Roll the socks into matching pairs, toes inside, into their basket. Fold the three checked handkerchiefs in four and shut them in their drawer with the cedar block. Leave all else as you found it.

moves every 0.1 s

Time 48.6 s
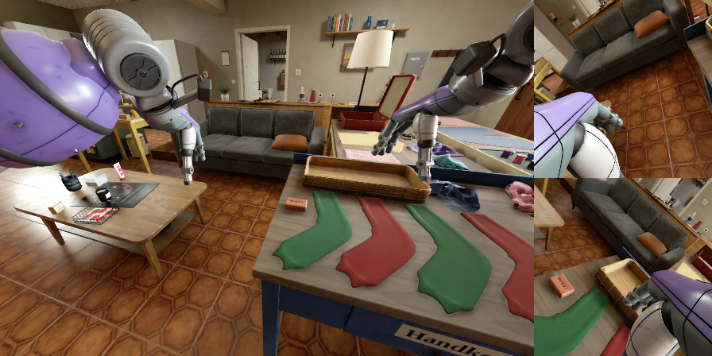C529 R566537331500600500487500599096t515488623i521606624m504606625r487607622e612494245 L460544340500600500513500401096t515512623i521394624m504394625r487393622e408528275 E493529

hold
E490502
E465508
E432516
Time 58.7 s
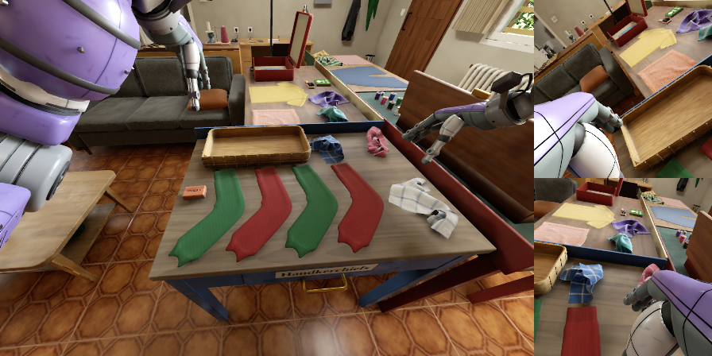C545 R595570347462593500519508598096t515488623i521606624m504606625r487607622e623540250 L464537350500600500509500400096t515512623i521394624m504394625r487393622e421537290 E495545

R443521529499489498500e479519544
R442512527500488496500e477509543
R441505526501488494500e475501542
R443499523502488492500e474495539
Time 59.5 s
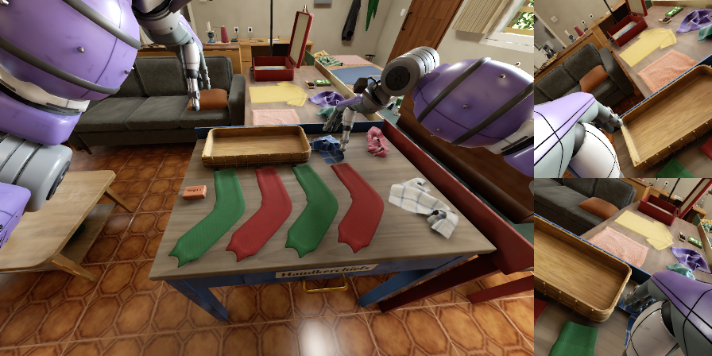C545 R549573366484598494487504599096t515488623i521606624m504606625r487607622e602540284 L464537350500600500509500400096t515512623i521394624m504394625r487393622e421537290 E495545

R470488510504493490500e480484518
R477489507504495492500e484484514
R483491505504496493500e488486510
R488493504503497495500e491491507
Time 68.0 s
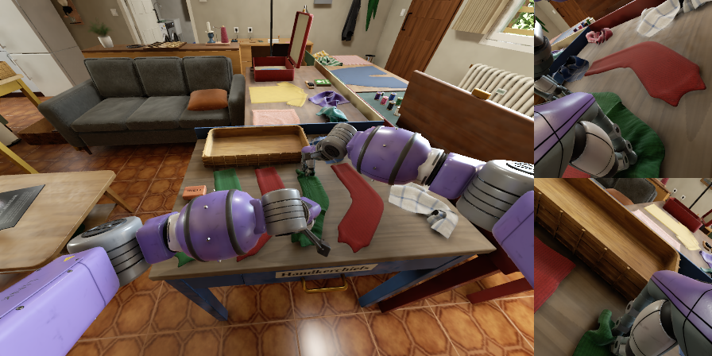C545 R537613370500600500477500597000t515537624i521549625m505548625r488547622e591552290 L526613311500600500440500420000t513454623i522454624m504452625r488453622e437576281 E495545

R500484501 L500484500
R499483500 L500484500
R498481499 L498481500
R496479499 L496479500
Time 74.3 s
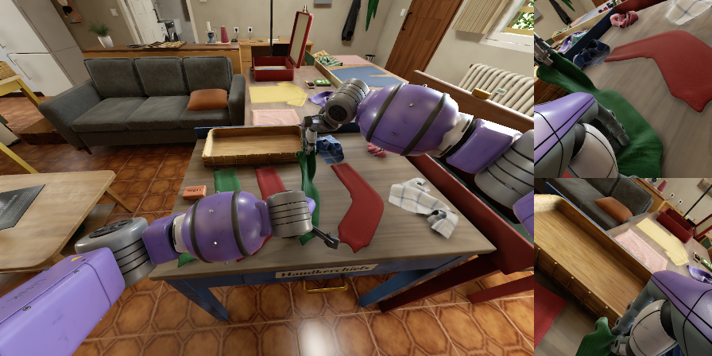C545 R533588369500600500477500597000t515537624i521549625m505548625r488547622e592542291 L524614314500600500458500409037t515480624i521428625m504429625r487429622e439577280 E495545

Li500504500m500505500r500505500
Lt500497500i500504500m500505500r500505500
Lt500497500i500504500m500505500r500505500
Lt499497500i500504500m500505500r500505500
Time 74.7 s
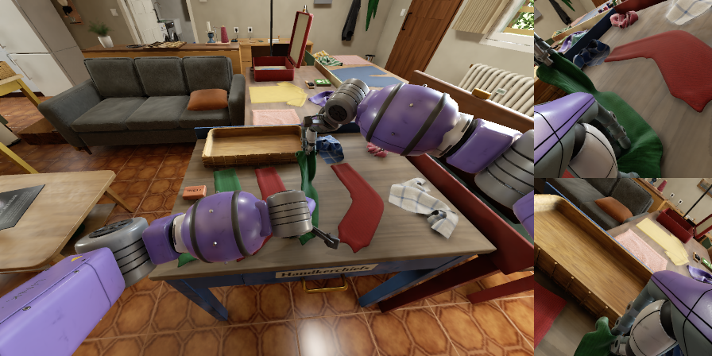C545 R533588369500600500477500597000t515537624i521549625m505548625r488547622e592542291 L524614314500600500458500409028t516476624i521432625m504435625r487436622e439577281 E495545

Lt499497500i500504500m500505500r500505500
Lt500496500i500505500m500505500r500505500
Lt500496500i500505500m500505500r500505500
Lt500496500i500505500m500505500r500506500
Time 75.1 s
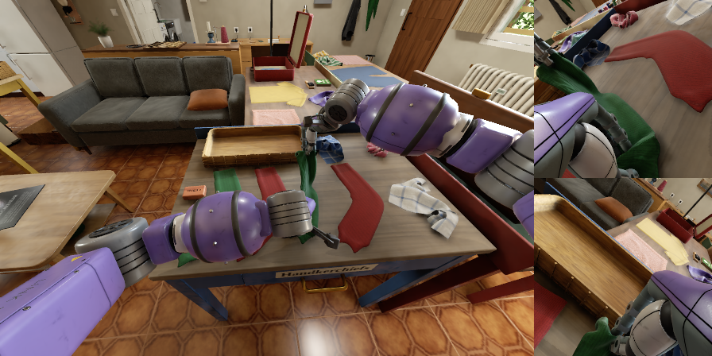C545 R533588369500600500477500597000t515537624i521549625m505548625r488547622e592542291 L524614314500600500458500409018t515472624i521438625m504440625r487442622e439577281 E495545

Lt500496500i500505500m500505500r500506500
Lt500496500i500505500m500505500r500506500
Lt500496500i500505500m500505500r500506500
Lt500496500i500505500m500505500r500506500
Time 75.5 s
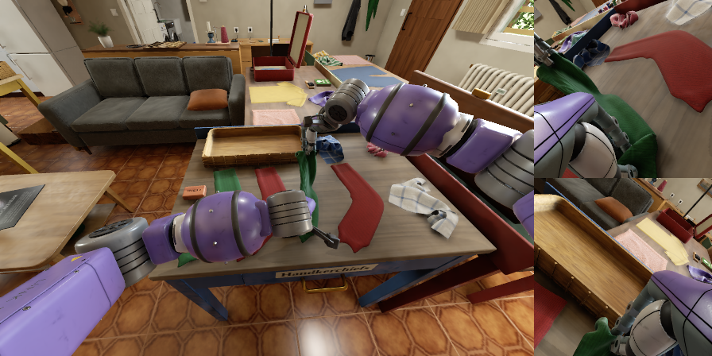C545 R533588369500600500477500597000t515537624i521549625m505548625r488547622e592542291 L524614314500600500458500409009t515468624i521443626m504446626r487449622e439577281 E495545

Lt500496500i500506500m500506500r500505500
Lt500495500i500506500m500506500
Lt500495500i500506499m500506499
Lt500494500i500507498
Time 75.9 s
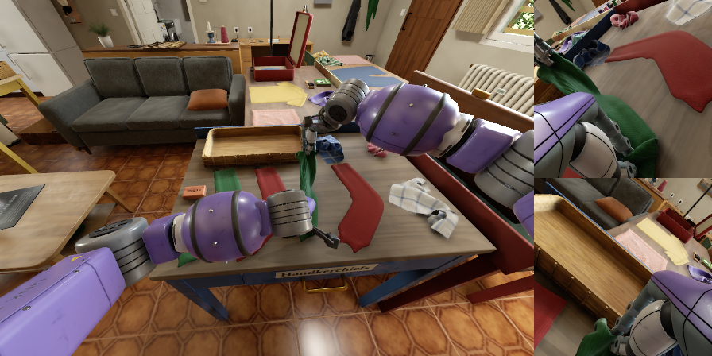C545 R533588369500600500477500597000t515537624i521549625m505548625r488547622e592542291 L524614314500600500458500409001t515466625i522449626m503451626r487453622e439577281 E495545

Lt500493499
Li499504499
Lt501486496i498508497m501505498
Lt502480493i498512496m501507497
Lt502479492i499513495m501508496
hold
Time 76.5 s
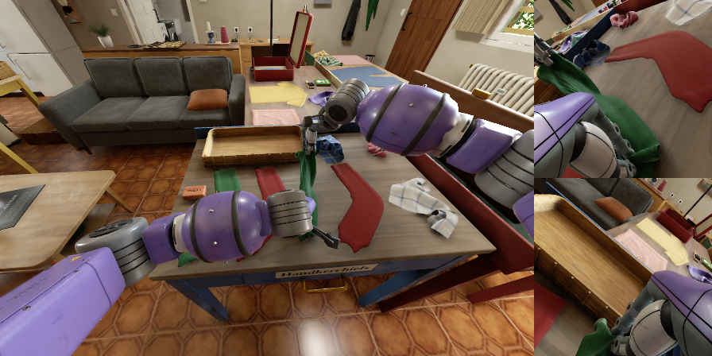C545 R533588369500600500477500597000t515537624i521549625m505548625r488547622e592542291 L524614314500600500458500409000t514465625i521450625m503451626r487453622e439577281 E495545

Lt502478492
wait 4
L499497500
L499493500
L500490500
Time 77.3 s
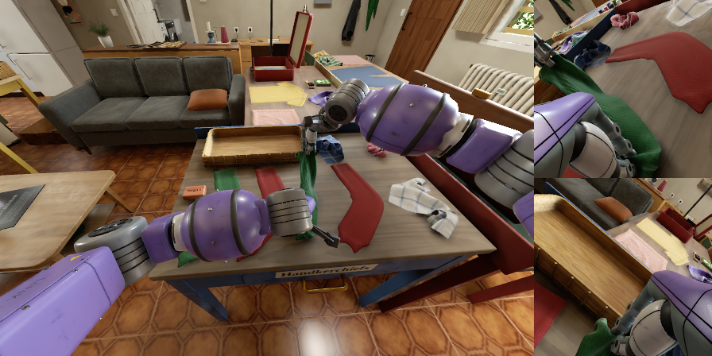C545 R533588369500600500477500597000t515537624i521549625m505548625r488547622e592542291 L524612314500600500458500409000t514465625i523451625m503452626r487453622e439576281 E495545

L500489500
L501489500
L500490500e501493505
L500490500
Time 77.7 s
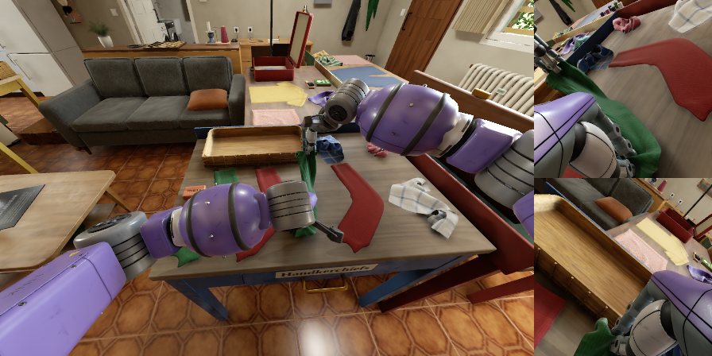C545 R533588369500600500477500597000t515537624i521549625m505548625r488547622e592542291 L524608314500600500458500409000t514465625i523452625m503452626r487453622e440574282 E495545

L500491500
L500494500
L500498500
hold
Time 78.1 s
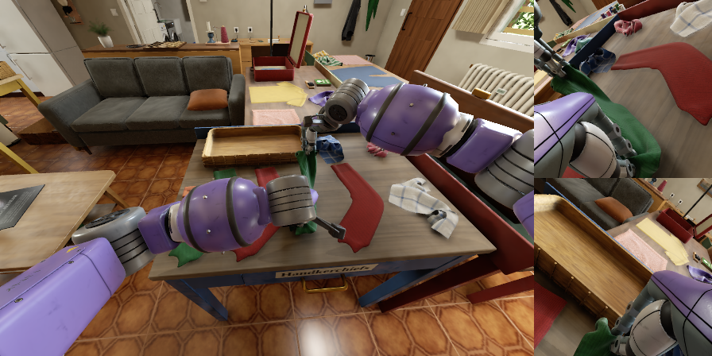C545 R533588369500600500477500597000t515537624i521549625m505548625r488547622e592542291 L524605314500600500458500409000t514465625i523452625m503452626r487453622e440573283 E495545

hold
R499499500 L499491500500502500500
R499498499 L498481500500503500500
R499497499 L497477500500504500500
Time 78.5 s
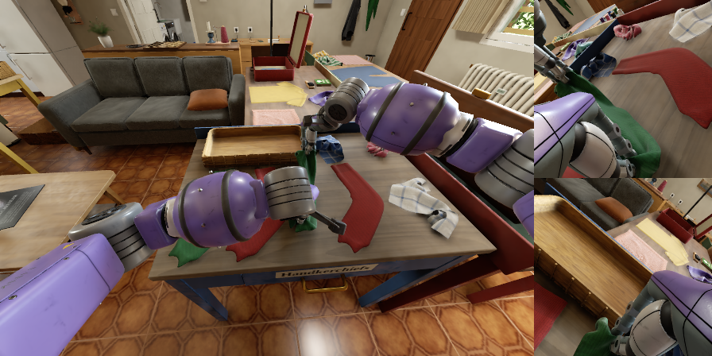C545 R533588369500600500477500597000t515537624i521549625m505548625r488547622e592542292 L524600314500600500455500411000t514465625i523452625m503452626r487453622e439571284 E495545

R499497499 L497477500500505500500
R498497499 L497478500500505500500
R498497499 L497478500500504500500
R499497499 L497478500500504500500e497485506
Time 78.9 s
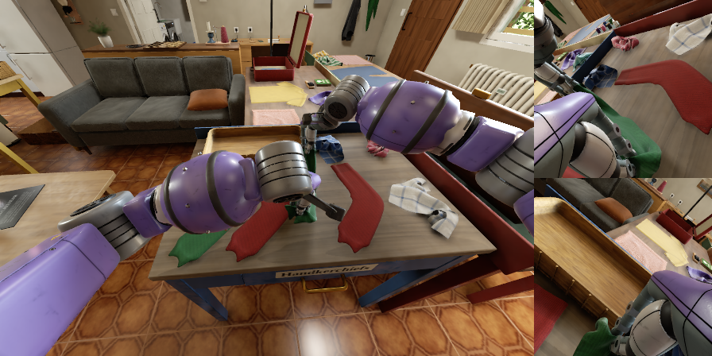C545 R532587368500600500477500597000t515537624i521549625m505548625r488547622e592541292 L522590314500600500449500414000t514465625i523452625m503452626r487453622e438567286 E495545

R497497498 L495479499500505500500
R485498496 L484487497
R473500495e486499509 L471496495500502500500
R467500494e484497510 L465500495499502500500
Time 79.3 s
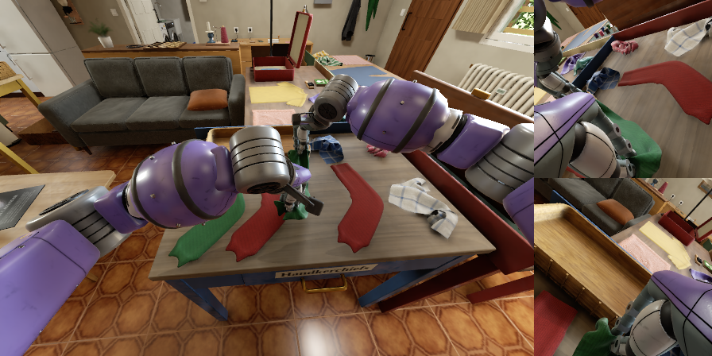C545 R524586367500600500477500597000t515537624i521549625m505548625r488547622e589541293 L514586312500600500445501416000t514465625i523452625m503452626r487453622e431563286 E495545

R466500494 L465500495
R467500494 L465501494500501501500
R469500494 L466501494500502501500
R468501494 L466500494
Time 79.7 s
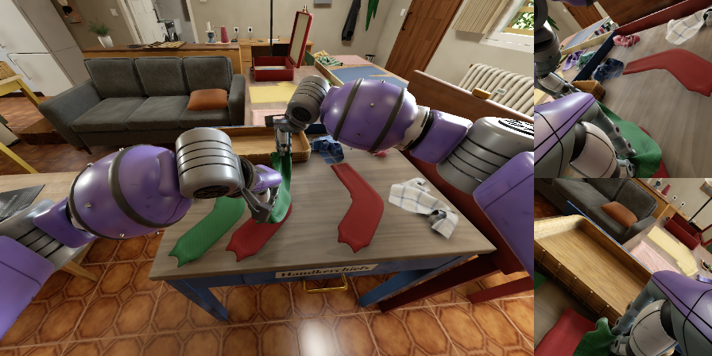C545 R510586364500600500477500597000t515537624i521549625m505548625r488547622e580541298 L498586310500600500443500418000t514465625i523452625m503452626r487453622e416563279 E495545

R468501494 L466500494500502500500
R468500494 L466501494e466492476
R467500494 L465501494499501500500
R467500494 L465500495499501500500
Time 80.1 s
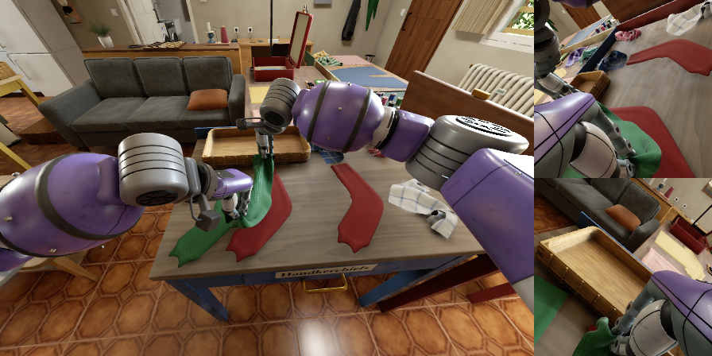C545 R496587362500600500477500597000t515537624i521549625m505548625r488547622e570542301 L483586307500600500441500419000t514465625i523452625m503452626r487453622e401561269 E495545

R469501494e476498506 L467501495500502500500
R476503496 L475503496
R483506498 L482506497
R487508498 L486508499
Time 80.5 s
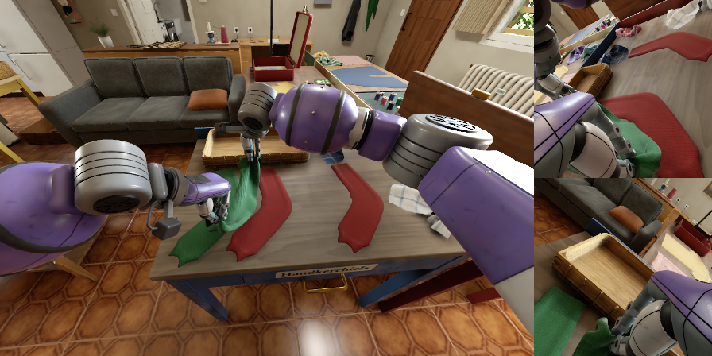C545 R487588360500600500477500597000t515537624i521549625m505548625r488547622e561542303 L474588306500600500440500420000t514465625i523452625m503452626r487453622e392558258 E495545

R487508499 L487508500
R486508499 L487508499
R486508499 L487508499
R487509499 L487509499
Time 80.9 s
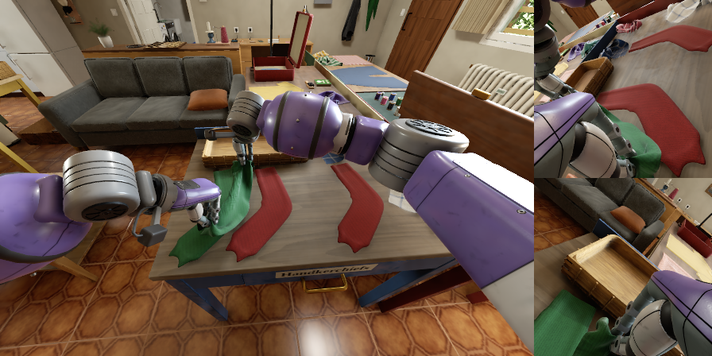C545 R480592359500600500477500597000t515537624i521549625m505548625r488547622e556544304 L467592305500600500440500420000t514465625i523452625m503452626r487453622e388557252 E495545

R487511498 L487511499
R487511498 L487511499
R488511499501500500500 L487511499
R488511499 L487512499
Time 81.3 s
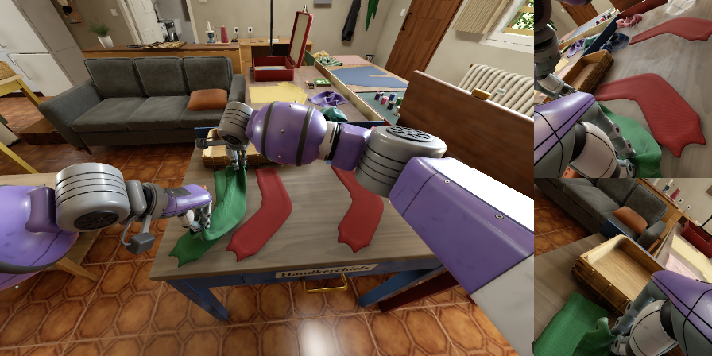C545 R475597359500600500477500597000t515537624i521549625m505548625r488547622e551546304 L462596305500600500440500420000t514465625i523452625m503452626r487453622e384556246 E495545

R487512499 L487512498
R487512499 L487511498
R487512499e487502499 L487512499
R489511499 L489512499
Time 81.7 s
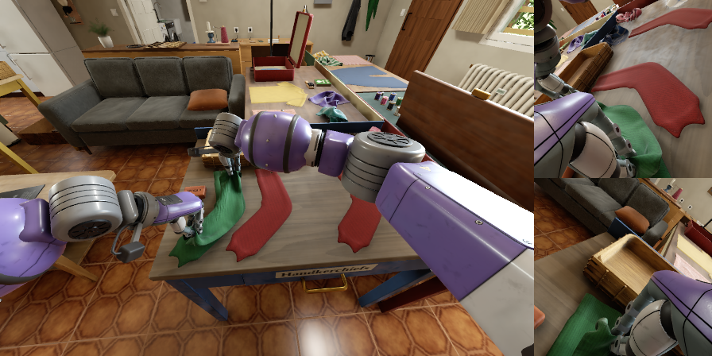C545 R470601358500600500477500597000t515537624i521549625m505548625r488547622e545548303 L457601304500600500440500420000t514465625i523452625m503452626r487453622e382555240 E495545

R490511499 L490512499
R491512499 L491512499
R490513499 L491512499
R491512499 L490512499
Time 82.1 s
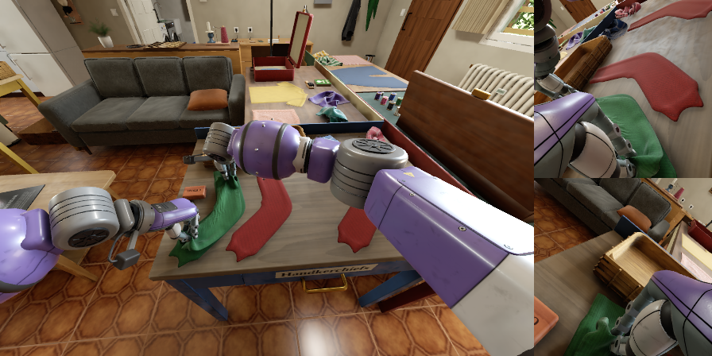C545 R465607358500600500477500597000t515537624i521549625m505548625r488547622e540551302 L452607304500600500440500420000t514465625i523452625m503452626r487453622e381554237 E495545

R491511499 L491511499
R495507499 L494507499
L498502500
R500500500
hold
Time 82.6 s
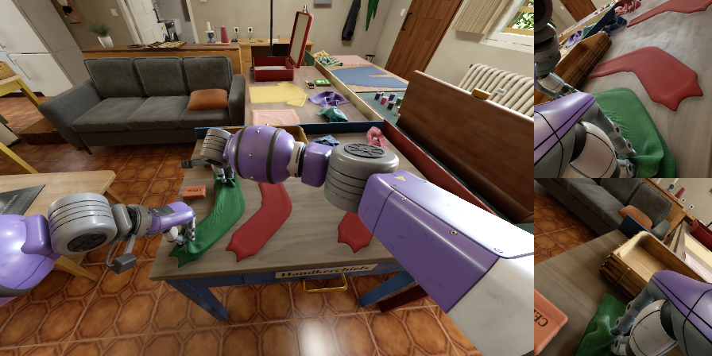C545 R463610358500600500477500597000t515537624i521549625m505548625r488547622e537552301 L450609304500600500440500420000t514465625i523452625m503452626r487453622e380553235 E495545

hold
R500503500 L501503500
R501507500 L502507500
R501508500 L502509500
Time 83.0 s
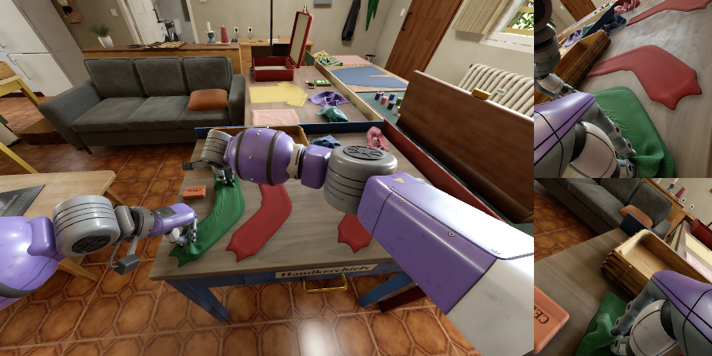C545 R463611358500600500477500597000t515537624i521549625m505548625r488547622e537553301 L451611304500600500440500420000t514465625i523452625m503452626r487453622e380554235 E495545

R501507500 L502507500
R501505500 L501504500
hold
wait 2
R500501502 L499500499m501506497
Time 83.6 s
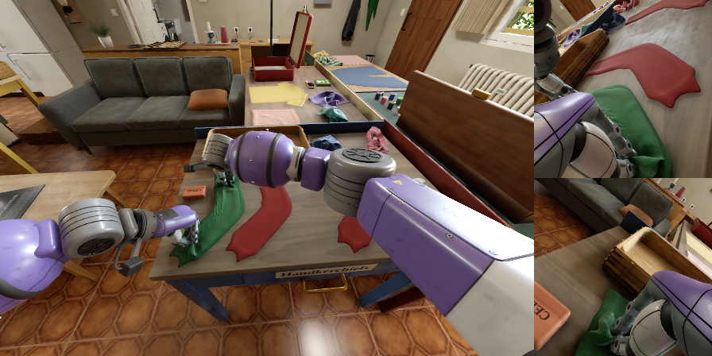C545 R464613358500600500477500597000t515537624i521549625m505548625r488547622e537554301 L451613304500600500440500420000t514465625i523452625m503452626r487453622e381555235 E495545

R500501503t502518493i499494497m499502499r499508501 L498500498t502489496i498500499m501497499r499492501
R499500503t501495499i500515501m499514500r499520501 L498500497t501508499i500480503m500483501r499480501
R499500503t500478500i500526500m499526501r499530500 L498500497t501521499i499472501m501472501r500471501
R499500504t500473500i499530499m500529500r500522500 L498500498t501525500i499471500m501471500r500474500
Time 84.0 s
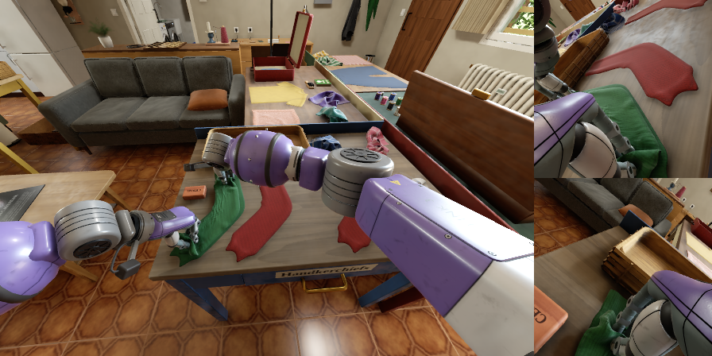C545 R463613359500600500477500597003t515538623i522555626m504556624r487559623e536554300 L450613303500600500440500420007t515466624i522445627m503443626r486441623e380554234 E495545

R499500504m500520500r501511499 L498500498t500518500i499480498m501482499r501486499
R499500503t500491500i500509500r501507499 L498500497t500507500i499490498r501493498
R499500503t500498500 L498500497t500501500i500497499m500499499
R499500503 L498500497
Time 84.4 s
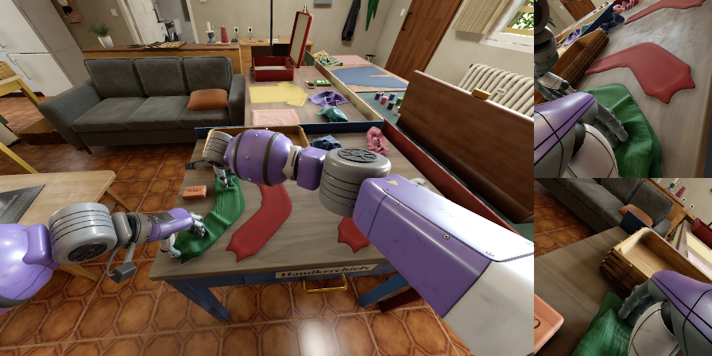C545 R463613361500600500477500597053t515513624i521581625m504581625r487579622e535554300 L449613302500600500440500420053t515487624i521419626m504419626r487420622e379553233 E495545

R499500503i500499500 L498501497
R499500504 L498501497
R499500504 L498500498
R499499503 L498500498
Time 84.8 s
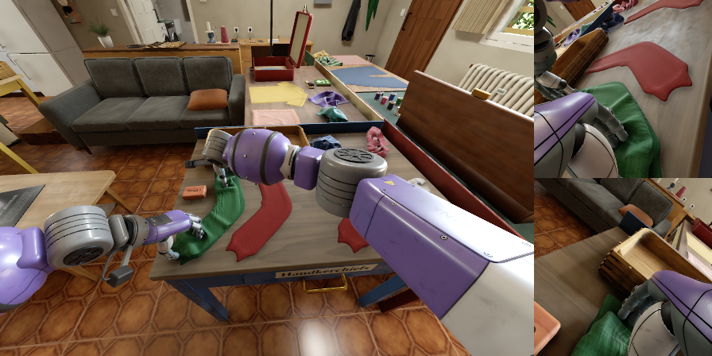C545 R463613362500600500477500597053t515513624i521580625m504581625r487580622e533554300 L448613300500600500440500420052t515487624i521420625m504420625r487419621e379552232 E495545

R499500503 L498500497
R499500504 L498500497
R500498503 L498498497
R502488502 L498492497
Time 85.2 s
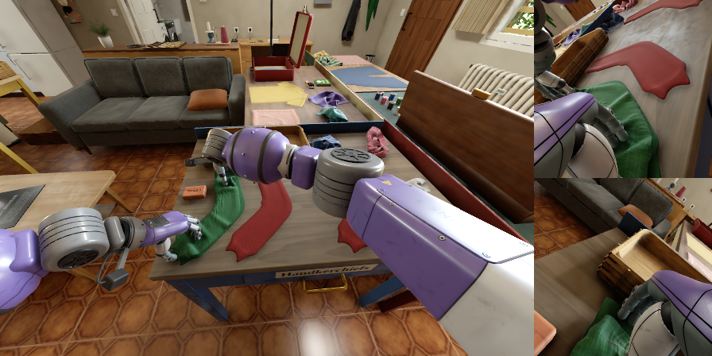C545 R462613364500600500477500597053t515513624i521580625m504581625r487580622e532553300 L447613299500600500440500420052t515487624i521420625m504420625r487419621e378551230 E495545

R503478500 L498484497
R503473499e508484506 L498481496
R503473499 L498480496
R504472500 L497480497
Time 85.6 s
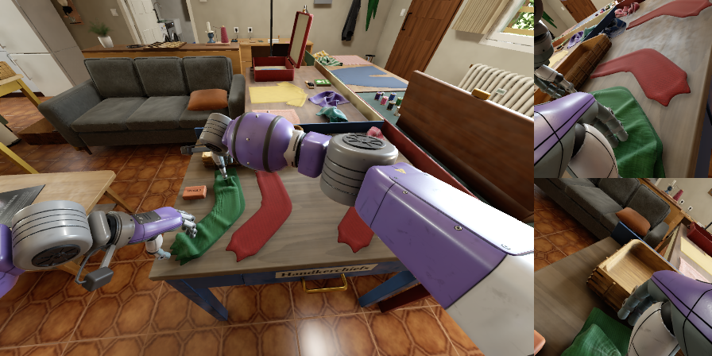C545 R464602364500600501477499597053t515513624i521580625m504581625r487580622e536548302 L446605298500600501440500420052t515487624i521420625m504420625r487419621e377546228 E495545

R503474500 L498482497
R502484500 L498489499
hold
L500500500
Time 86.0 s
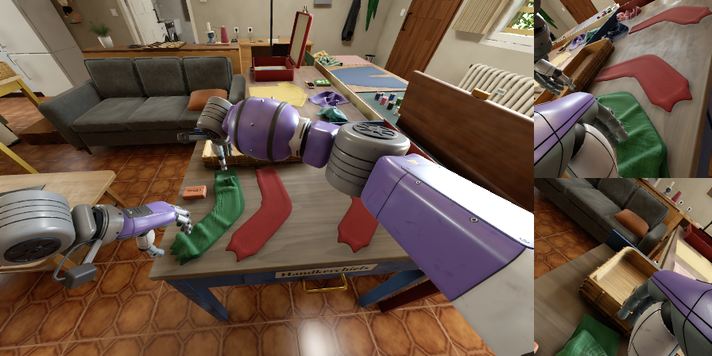C545 R465595363500600500477500597053t515513624i521580625m504581625r487580622e537545303 L446600297500600500440500420052t515487624i521420625m504420625r487419621e376544227 E495545

hold
R503500499500499500500 Lt500496500i500503500m500502500r500503500
R516499497500495500500 L500503500t500495500i500505500m500505500r500505500
R529498494500490500500 L499507500501500499500t500499500i500501500m500501500
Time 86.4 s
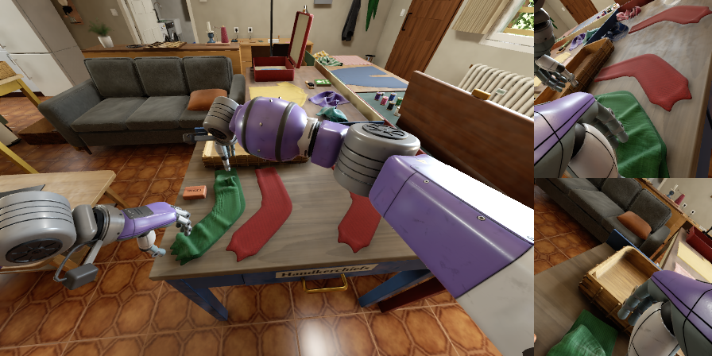C545 R467595363500600500474500597053t515513624i521580625m504581625r487580622e541545303 L446600297500600500440500420047t515484624i521422625m504422625r488422621e377544227 E495545

R537497493500487500500e548499502 L500509500t500495500i500502500m500501500
R538497492499487500500e548497499 L500509499501500499500t500499500i500502500m500502500
R538497493499487500500 L500509500502500499500t500496500i500503500m500502500
R537497493499487500500 L499509500502500499500t500490498i500507499m500504499
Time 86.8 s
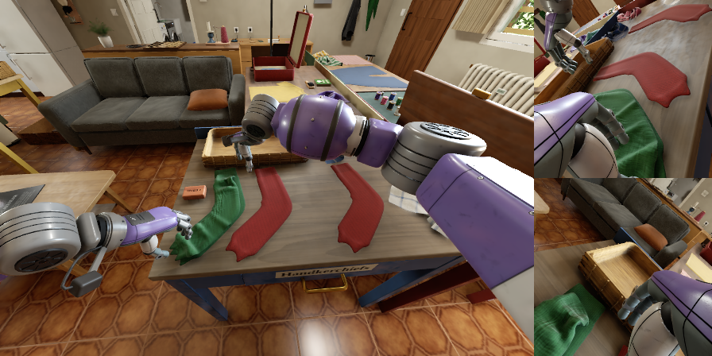C545 R485593359500600501454499589053t515513624i521580625m504581625r487580622e561544303 L446605297502600503440503420041t515481624i521425625m504424625r488424621e376544226 E495545

R537497492499487500500 L499508500501500499500t499500500i500501500m500501500
R537498492500488500500 L499508500501500499500i500499500
R537501492500489500500 L500508500m500499501
R535505491499491500500e534497486 L500506500
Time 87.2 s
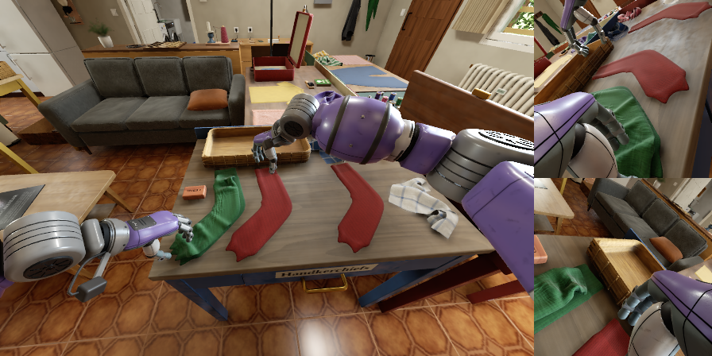C545 R501593356500600501439499579053t515513624i521580625m504581625r487580622e579545298 L446608297503600504440505420041t515481624i521425625m504425625r488424621e376545225 E495545

R536506491499491500500e532498485 L500505500
R536505491499491500500e531500483 L500505500
R536506490499491500500e529501482 L500505500
R535506490500492500500e527500482 L500505500
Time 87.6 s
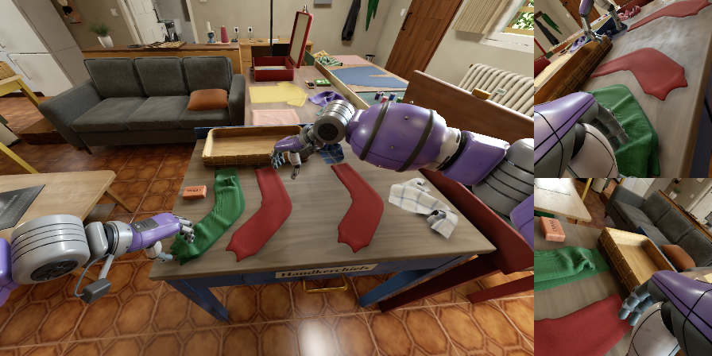C545 R514595352500600500430500572053t515513624i521580625m504581625r487580622e592545291 L446610297503600504440505420041t515481624i521425625m504425625r488424621e377546226 E495545

R535507490500492500500e526499481 L500506500
R534506491499492500500 L500505500
R523503495499495500500 L500503500
R511502498 L500503500
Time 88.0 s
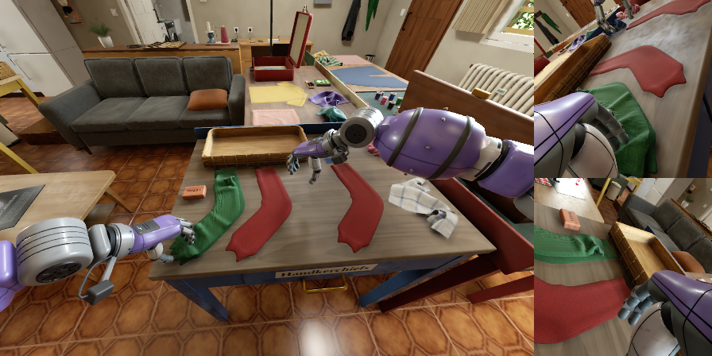C545 R528597348499600500423500564053t515513624i521580625m504581625r487580622e601544284 L445612297503600504440505420041t515481624i521425625m504425625r488424621e377547226 E495545

R505502499 L500503500
R504502499500500499500 L500502500
R505501499 L500502500
R505501499 L500503500
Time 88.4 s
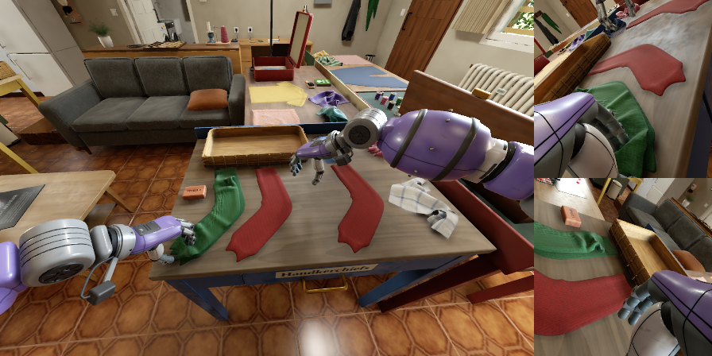C545 R530598348500600500423500564053t515513624i521580625m504581625r487580622e603544282 L445613297503600504440505420041t515481624i521425625m504425625r488424621e377547226 E495545

R505501500
R504501500 L500502500
R505501499 L500503500
R504501499
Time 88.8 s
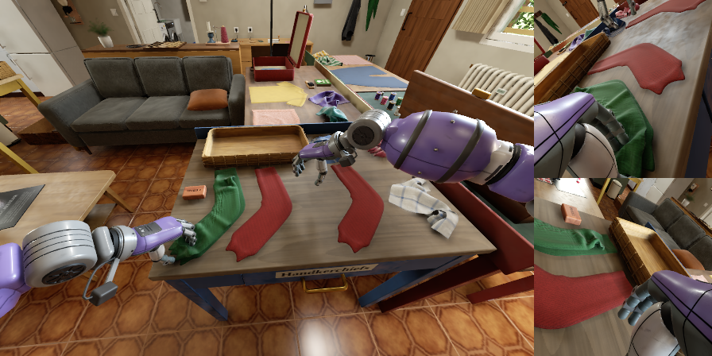C545 R532598348500600500423500564053t515513624i521580625m504581625r487580622e604544281 L446614297503600504440505420041t514481624i521425625m504425625r488424621e377548226 E495545

hold
R501500500
hold
L500501499
hold
